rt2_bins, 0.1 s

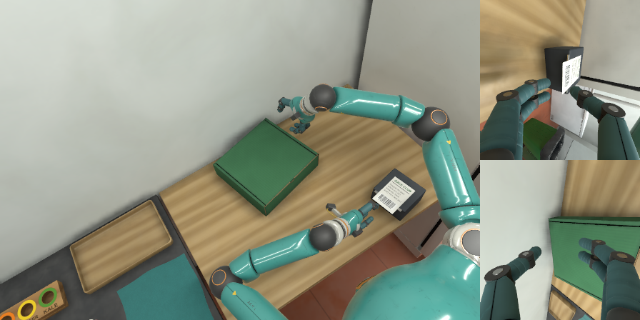R 710 -145 214, 56 12 -82, -80 -16 -57, 57, tips 0 -38 146, 12 37 147, -12 37 147. L 331 -171 100, 5 -86 -51, 2 -51 86, 30, tips 0 24 146, 12 -23 147, -12 -23 147. Base. Camera 53 297 1189, 52 -19 -83, -53 -83 -15

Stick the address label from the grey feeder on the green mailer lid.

0 128 128 128 128 128 128 140 128 128 128 128 128 128 128 128 128 128 126 127 127 128 129 194 128 128 128 128 128 128 128 128 128 128 128 128
